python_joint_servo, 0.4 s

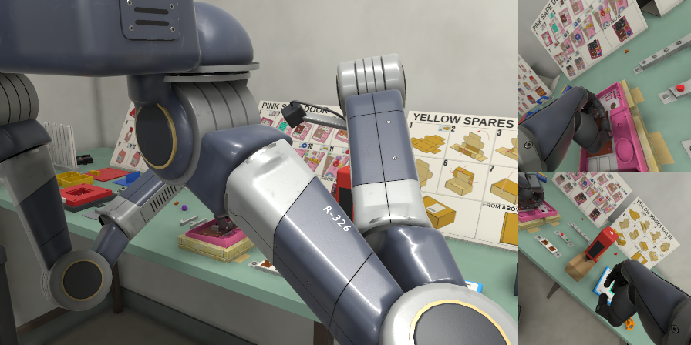R joints 99 65 -66 134 75 -88 16, 339 -300 177, 0 0 -100, 98 17 0, 4, tips 18 33 106, 18 61 108, 6 44 74, -10 40 66, -21 39 59. L joints -71 27 57 104 -36 -78 15, 494 80 30, 7 2 -100, -98 -20 -7, 0, tips 18 -35 106, 19 -55 108, 6 -43 71, -10 -41 62, -21 -39 56. Torso joints 529. Base. Camera -261 -525 428, 79 55 -27, 57 -82 -1
right.servo_j([1.721, 1.141, -1.154, 2.344, 1.317, -1.539, 0.283])
right.gripper.move(0.004)
right.move_thumb(0.018, 0.033, 0.106)
right.move_index(0.018, 0.061, 0.108)
right.move_middle(0.006, 0.044, 0.074)
right.move_ring(-0.010, 0.040, 0.066)
right.move_little(-0.021, 0.039, 0.059)
left.servo_j([-1.235, 0.469, 0.986, 1.810, -0.635, -1.353, 0.270])
left.gripper.move(0.000)
left.move_thumb(0.018, -0.035, 0.106)
left.move_index(0.019, -0.055, 0.108)
left.move_middle(0.006, -0.043, 0.071)
left.move_ring(-0.010, -0.041, 0.062)
left.move_little(-0.021, -0.039, 0.056)
torso.move(0.529)
base.move(0.000, 0.000, 0.000)

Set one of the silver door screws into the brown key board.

right.servo_j([1.719, 1.141, -1.154, 2.343, 1.316, -1.539, 0.283])
right.move_thumb(0.018, 0.032, 0.106)
right.move_ring(-0.010, 0.041, 0.065)
left.servo_j([-1.253, 0.469, 1.011, 1.805, -0.637, -1.340, 0.269])
left.move_thumb(0.018, -0.037, 0.106)
left.move_index(0.019, -0.053, 0.107)
